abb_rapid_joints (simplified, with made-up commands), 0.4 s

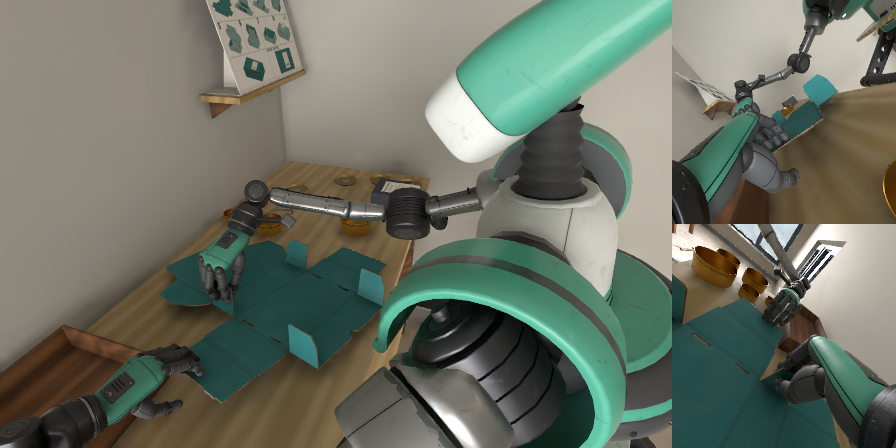R joints 65 3 -44 59 79 -75 -59, 565 99 88, -1 21 -98, -5 98 21, 0, tips 16 38 124, 23 51 126, 4 51 124, -13 49 123, -28 49 110. L joints 53 57 -55 63 147 -88 -105, 484 272 54, -3 -62 -79, 4 79 -62, 47, tips 15 -16 124, 21 -78 125, 4 -78 125, -13 -79 121, -27 -81 109. Torso joints 217. Base. Camera 37 463 628, 48 -70 -52, -83 -56 -1
T_ROB_R: MoveAbsJ [65.1,3.0,-43.5,59.1,78.9,-75.0,-59.0], v10, fine, tool0;
T_ROB_R: g_MoveTo 0.0;
T_ROB_R: Set_thumb [16.2,38.5,123.9];
T_ROB_R: Set_index [22.9,51.1,125.8];
T_ROB_R: Set_middle [3.8,51.1,123.5];
T_ROB_R: Set_ring [-13.0,49.4,122.8];
T_ROB_R: Set_little [-28.1,49.4,109.6];
T_ROB_L: MoveAbsJ [53.4,56.7,-55.2,62.8,146.7,-87.5,-105.1], v10, fine, tool0;
T_ROB_L: g_MoveTo 46.6;
T_ROB_L: Set_thumb [14.9,-16.1,124.1];
T_ROB_L: Set_index [20.9,-77.7,125.2];
T_ROB_L: Set_middle [4.1,-77.8,125.0];
T_ROB_L: Set_ring [-12.6,-78.7,121.5];
T_ROB_L: Set_little [-27.2,-80.5,109.4];
Set_torso [216.6];
Set_base [0.0,0.0,0.0];

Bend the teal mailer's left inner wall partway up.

T_ROB_R: MoveAbsJ [65.0,3.2,-42.9,59.4,79.5,-75.1,-59.1], v10, fine, tool0;
T_ROB_R: Set_thumb [18.5,63.8,111.5];
T_ROB_R: Set_index [19.0,34.2,117.8];
T_ROB_R: Set_middle [4.8,46.1,121.5];
T_ROB_R: Set_ring [-11.9,43.4,119.6];
T_ROB_R: Set_little [-27.1,47.4,108.6];
T_ROB_L: MoveAbsJ [51.7,56.5,-55.3,71.4,146.1,-79.7,-102.1], v150, fine, tool0;
T_ROB_L: g_MoveTo 46.7;
T_ROB_L: Set_thumb [14.9,-15.9,124.2];
T_ROB_L: Set_middle [4.2,-77.8,124.8];
T_ROB_L: Set_ring [-12.6,-79.1,121.6];
T_ROB_L: Set_little [-27.1,-80.4,109.4];
